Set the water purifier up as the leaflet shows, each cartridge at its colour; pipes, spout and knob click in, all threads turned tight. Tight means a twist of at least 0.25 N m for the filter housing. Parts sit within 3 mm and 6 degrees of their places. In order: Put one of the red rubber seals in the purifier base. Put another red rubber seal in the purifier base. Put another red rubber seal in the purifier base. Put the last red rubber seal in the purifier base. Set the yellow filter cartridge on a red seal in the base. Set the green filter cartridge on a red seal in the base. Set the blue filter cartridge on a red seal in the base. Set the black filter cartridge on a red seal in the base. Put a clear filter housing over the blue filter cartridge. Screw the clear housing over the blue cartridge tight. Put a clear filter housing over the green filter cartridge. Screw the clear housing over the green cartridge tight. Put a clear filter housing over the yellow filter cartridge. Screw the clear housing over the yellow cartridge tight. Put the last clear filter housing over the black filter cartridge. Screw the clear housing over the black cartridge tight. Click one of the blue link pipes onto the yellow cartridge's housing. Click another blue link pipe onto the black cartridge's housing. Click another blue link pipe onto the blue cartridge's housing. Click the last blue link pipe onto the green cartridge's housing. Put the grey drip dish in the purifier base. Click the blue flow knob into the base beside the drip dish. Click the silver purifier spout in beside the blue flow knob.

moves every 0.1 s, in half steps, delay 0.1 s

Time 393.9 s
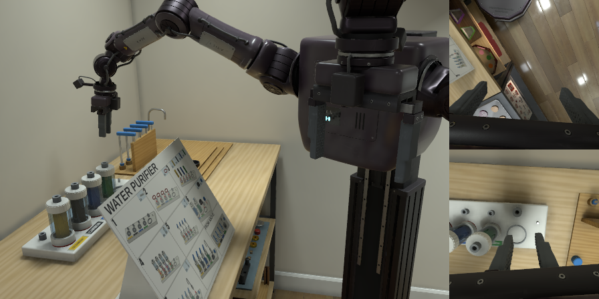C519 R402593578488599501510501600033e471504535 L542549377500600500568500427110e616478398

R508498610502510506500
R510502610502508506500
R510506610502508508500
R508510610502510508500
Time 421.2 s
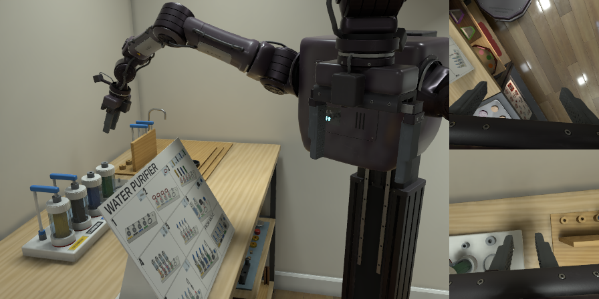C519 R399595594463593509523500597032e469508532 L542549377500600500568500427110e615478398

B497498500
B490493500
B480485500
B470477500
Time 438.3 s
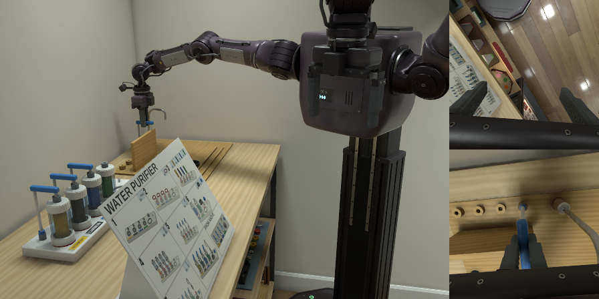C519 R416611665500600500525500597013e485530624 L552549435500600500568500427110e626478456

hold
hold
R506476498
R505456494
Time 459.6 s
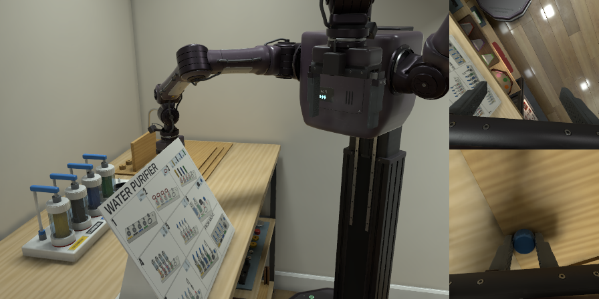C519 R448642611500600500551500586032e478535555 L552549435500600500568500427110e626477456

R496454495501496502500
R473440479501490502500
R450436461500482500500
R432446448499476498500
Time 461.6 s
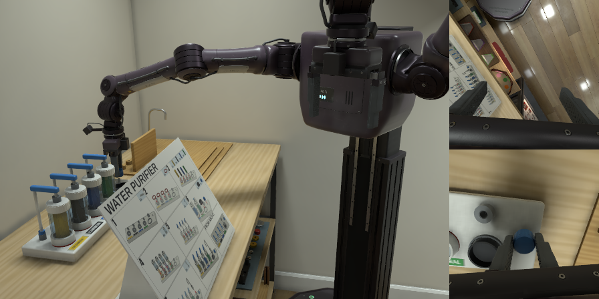C519 R407630581500600500502500600032e475535564 L552549435500600500568500427110e626477456

R504504499
R504508499
R504510499
R504508501
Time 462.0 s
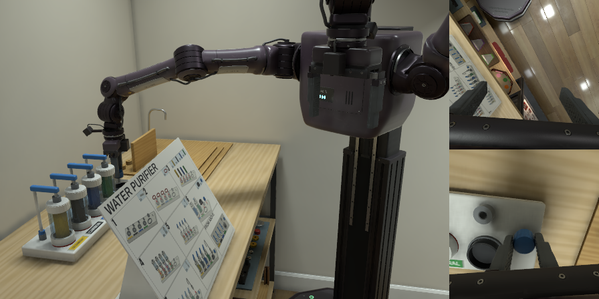C519 R407632581500600500502500600032e475537564 L552549435500600500568500427110e626477456

R504508501
R504508499
R502508499
R502508501
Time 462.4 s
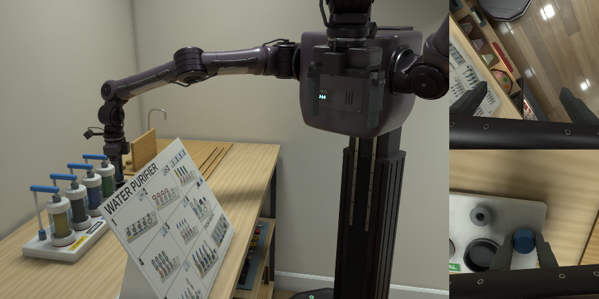C519 R407634581500600500502500600032e475538565 L552549435500600500568500427110e626477456

R504508501
R504508501
R504510499
R504516499
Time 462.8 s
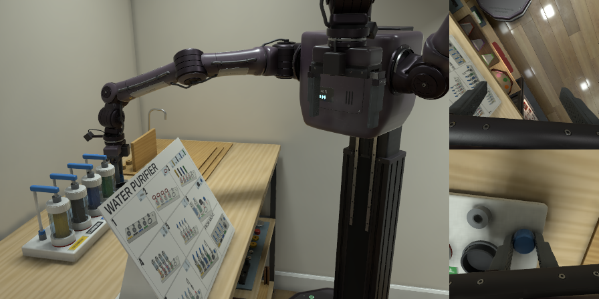C519 R407636581500600500502500600032e475539566 L552549435500600500568500427110e626477456

R504520499
R504524501
R500500500500500500500
R502498499
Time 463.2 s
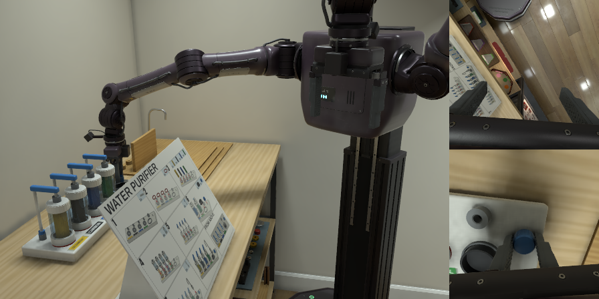C519 R407636581500600500502500600033e475540566 L553549435500600500568500427110e626477456

R502498499
hold
hold
hold
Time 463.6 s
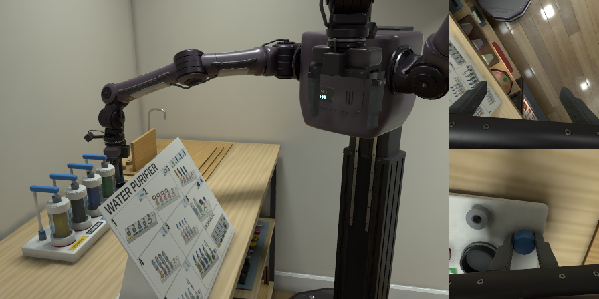C519 R407636581500600500502500600032e475540565 L552549435500600500568500427110e626477456

R502494499
R502492499
hold
hold
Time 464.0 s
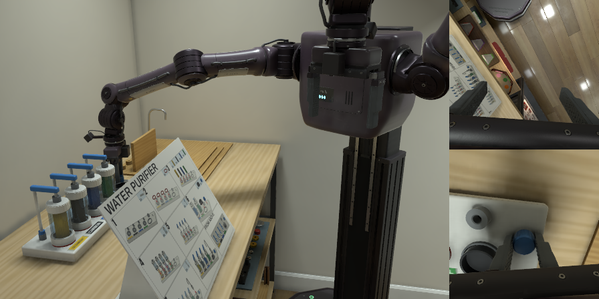C519 R407636581500600500502500600032e475539565 L552549435500600500568500427110e626477456

R504496501
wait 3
R504496501500500500514
hold
hold
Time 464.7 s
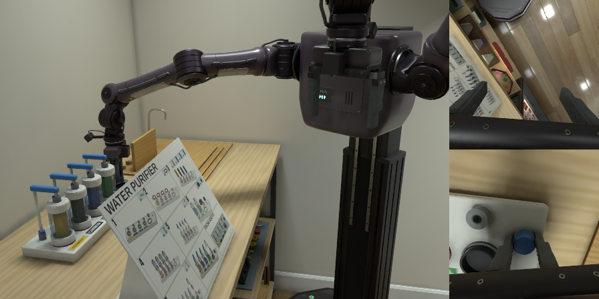C519 R407636581500600500502500600032e475539565 L552549435500600500568500427110e626477456

hold
hold
hold
R504496499
R504478499
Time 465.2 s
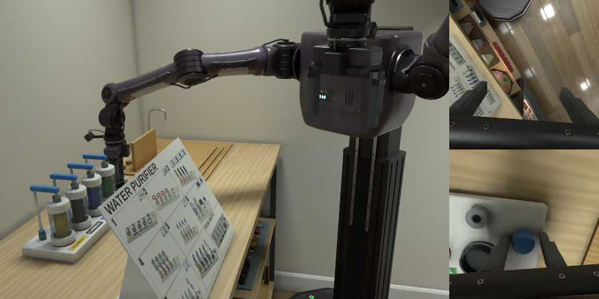C519 R407636581500600500502500600046e475539565 L552549435500600500568500427110e626477456

R502454499
R504432520501502502500
R507420544499502504497
R510426568499504504500
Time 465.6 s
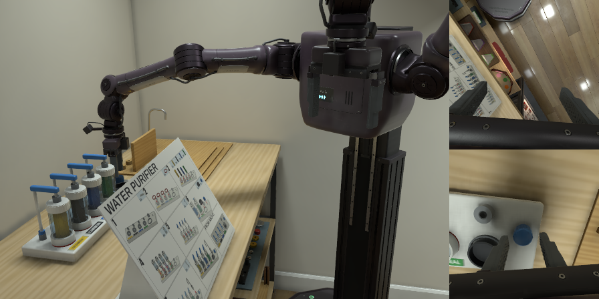C519 R407628583499600500503500600046e475534563 L552549435500600500568500427110e626477456

R512438586500506506500
R511448597500506506500e498466534
R511454599502504506492
R509458600502506508500e498470547
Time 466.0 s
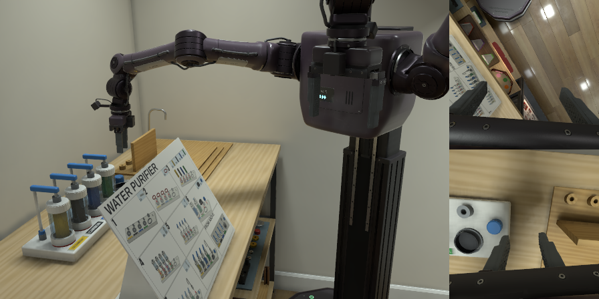C519 R408612603494600500507501600037e475523570 L552549435500600500568500427110e626477457

R512460601500506508500e499470552
R512460601500506508500
R512460601502506508500
R510460601502506508500
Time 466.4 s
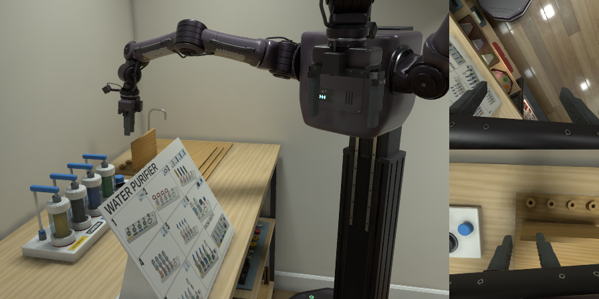C519 R410604626488599501512500599036e475518582 L552549435500600500568500427110e626477456

R510462601500506508500
R512462601500506508500
R512462601502506508500
R510464601502506508500e524486580
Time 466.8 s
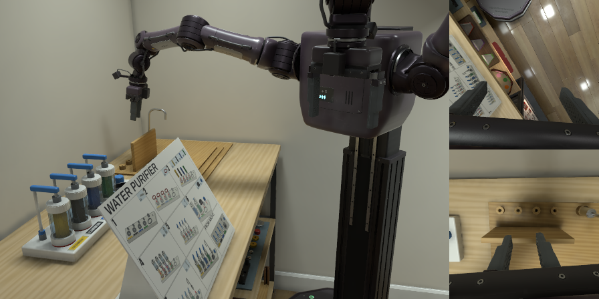C519 R412596649483598502516500599036e477516598 L552549435500600500568500427110e626477456

R511466603503506510500
R511470605501506510500
R511476605502506508500
R510488595502504508500
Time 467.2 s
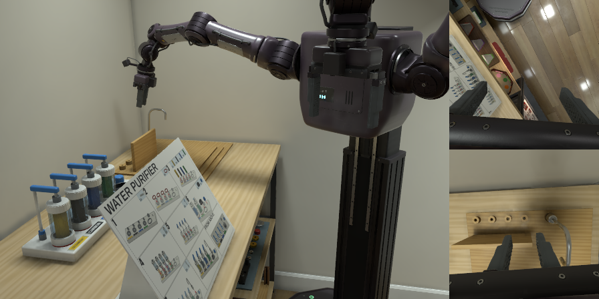C519 R414589672477597505520500598036e485517620 L552549435500600500568500427110e626477456

R509502579502504508500
R507514550
R504520520
R501514504
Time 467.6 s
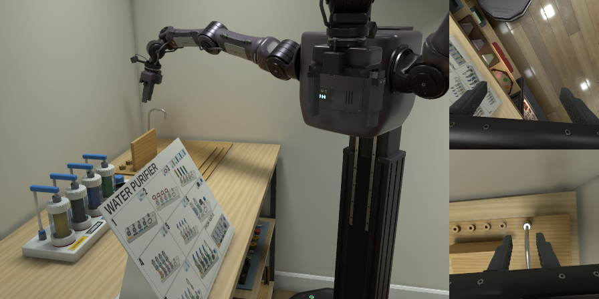C519 R415590686474596506523500597036e492524632 L552549435500600500568500427110e626477456

hold
R506498500
hold
hold
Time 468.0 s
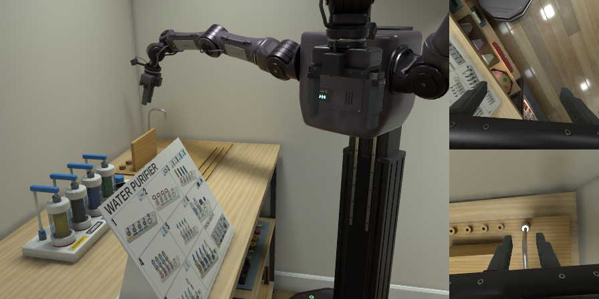C519 R415592687474596506523500597036e492525632 L552549435500600500568500427110e626477456

hold
hold
hold
R505496496
hold
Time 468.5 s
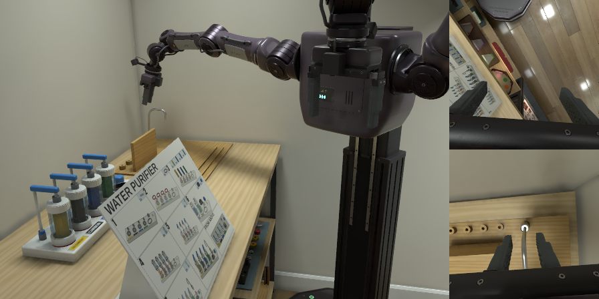C519 R415592687474596506523500597036e492525632 L552549435500600500568500427110e626477456

hold
hold
R508506498501500504500
R511510495503498510500
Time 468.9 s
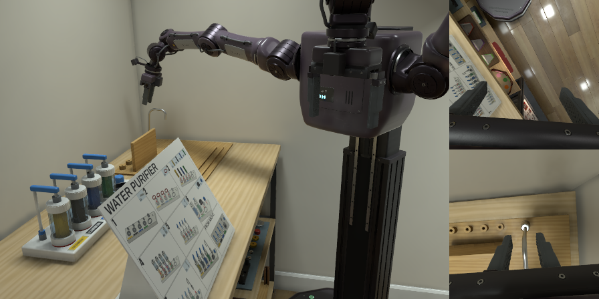C519 R415592686474596506523500597036e492525632 L552549435500600500568500427110e626477456

R514510492505498511500
R516514491505498511500
R513526494504498507500
R506538500
